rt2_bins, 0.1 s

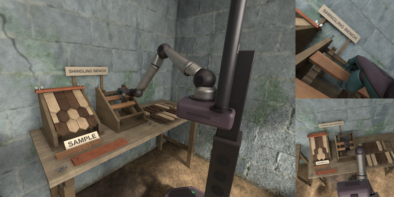R 752 -27 967, 67 -11 -73, 73 -11 68, 30, tips 14 25 124, 20 70 125, 4 70 125, -13 69 122, -28 67 109. Base. Camera -134 812 1264, 55 -80 -25, -81 -58 4

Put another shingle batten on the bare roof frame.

0 129 128 127 129 136 128 214 128 128 128 128 128 128 128 128 128 128 128 128 128 128 128 128 128 128
